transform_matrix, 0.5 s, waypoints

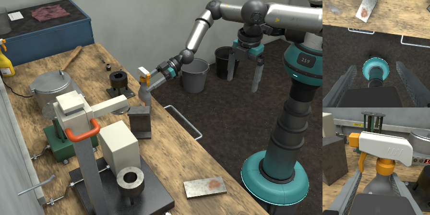R 495 -489 129, 91 -23 -35, -24 -97 2, 57. L 462 -46 343, 0 0 -100, 0 -100 0, 80. Camera 1187 354 902, -53 -56 -64, -72 70 -3
right matrix: 0.339 -0.244 0.909 0.495 -0.069 -0.970 -0.234 -0.489 0.938 0.017 -0.346 0.129; gripper: 0.057
left matrix: 1.000 0.000 0.000 0.462 0.000 -1.000 0.000 -0.046 0.000 0.000 -1.000 0.343; gripper: 0.080

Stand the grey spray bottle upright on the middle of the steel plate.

right matrix: 0.348 -0.234 0.908 0.494 -0.063 -0.972 -0.227 -0.498 0.935 0.022 -0.353 0.133; gripper: 0.038
left matrix: 1.000 0.001 0.000 0.462 0.001 -1.000 0.000 -0.046 0.000 0.000 -1.000 0.343
